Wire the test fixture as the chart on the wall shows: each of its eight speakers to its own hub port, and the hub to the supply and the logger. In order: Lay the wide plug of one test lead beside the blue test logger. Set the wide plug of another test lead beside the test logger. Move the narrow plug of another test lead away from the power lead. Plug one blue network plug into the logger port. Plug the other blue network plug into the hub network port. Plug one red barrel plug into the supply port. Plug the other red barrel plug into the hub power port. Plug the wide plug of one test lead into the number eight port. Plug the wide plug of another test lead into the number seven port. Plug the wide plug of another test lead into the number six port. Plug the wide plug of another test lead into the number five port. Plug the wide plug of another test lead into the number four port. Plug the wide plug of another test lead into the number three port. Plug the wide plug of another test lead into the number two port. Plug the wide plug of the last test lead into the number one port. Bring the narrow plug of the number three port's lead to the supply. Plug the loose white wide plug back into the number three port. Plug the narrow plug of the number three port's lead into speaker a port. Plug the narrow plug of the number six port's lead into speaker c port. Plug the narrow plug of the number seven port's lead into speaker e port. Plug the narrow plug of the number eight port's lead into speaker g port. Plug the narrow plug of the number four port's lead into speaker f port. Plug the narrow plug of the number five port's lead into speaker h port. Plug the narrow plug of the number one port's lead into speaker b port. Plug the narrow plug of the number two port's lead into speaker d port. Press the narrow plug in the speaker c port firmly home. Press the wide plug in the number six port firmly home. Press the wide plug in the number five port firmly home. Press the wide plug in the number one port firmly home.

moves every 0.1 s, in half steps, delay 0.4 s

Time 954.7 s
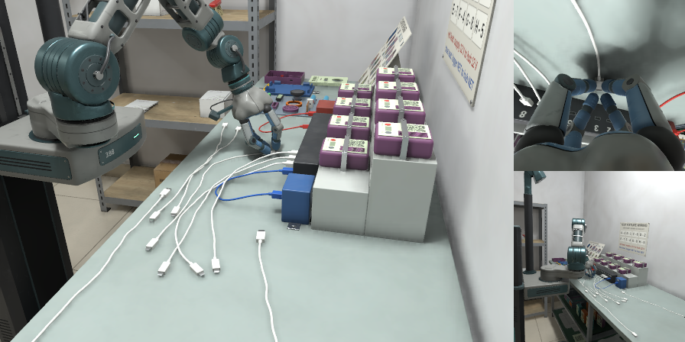C526 R510612522543590491560479578024t500477657i522500657m500521657r480500657e447502495

Rt500505500i496500500m500495500r505500500
hold
Rt500505500i496500500m500495500r505500500
Rt500505500i496500500m500495500r505500500
Rt500505500i496500500m500495500r505500500
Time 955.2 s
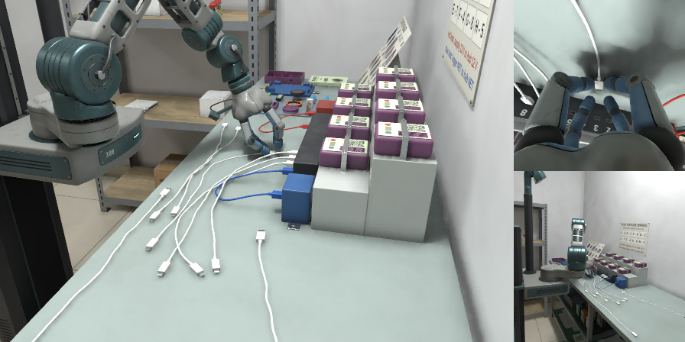C526 R510612522543590490560480578030t500475657i524500657m500524658r476500658e447502496

Rt500505500i496500500m500495500r505500500
Rt500501500i495500500m500495500r506500500
Rt500499500i495500500m500495500r506500500
Ri500500499m500495500r506500500
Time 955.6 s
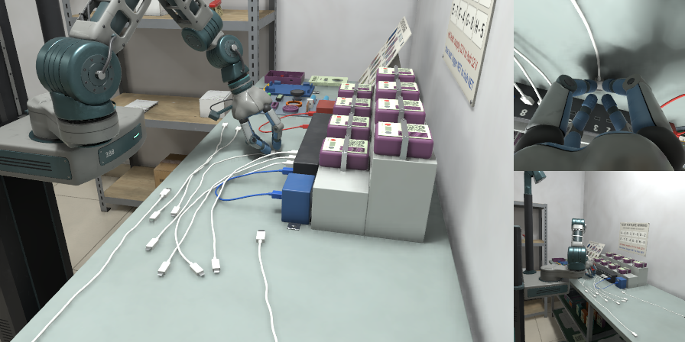C526 R510612522543590490560480578015t500483658i519500657m500517658r483500658e447502496

Ri501500500m500494500r506500500
Rm500493499
Rt500504498i495500498m500494496r506500496
Rt500507497i491500496m500491494r509500494
